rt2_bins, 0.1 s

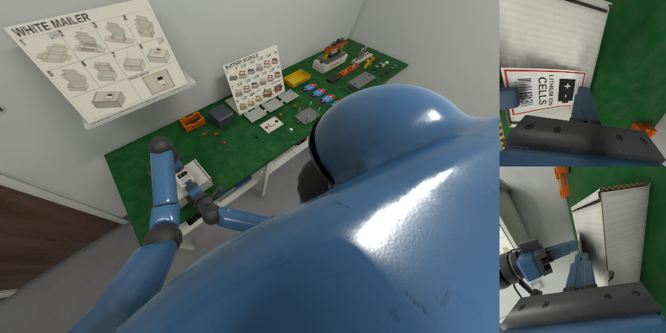R 506 -31 102, 94 3 -34, -34 -1 -94, 0. L 611 -28 96, 17 1 -98, 98 2 17, 0. Base. Camera 82 -43 800, 39 -32 -86, -63 -77 0

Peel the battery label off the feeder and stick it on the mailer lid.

0 128 128 128 128 128 128 254 128 128 125 128 128 128 255 128 128 128
